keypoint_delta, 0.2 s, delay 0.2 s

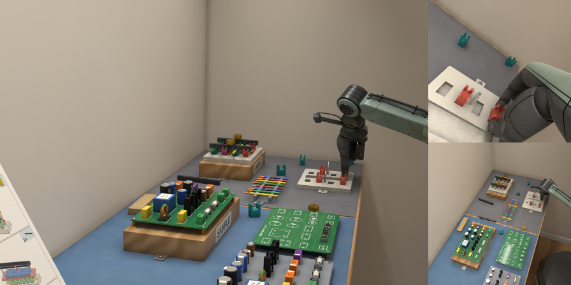R 409 434 1679, 1 100 2, 33 -2 94, 11, tips 19 37 149, 20 79 150, 8 54 76, -14 52 68. Base. Camera 1320, 0 21 98, 100 -2 0

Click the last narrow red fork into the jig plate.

R504470505492500495501500506t500493500i499505500m500500504r500499503 B500500500
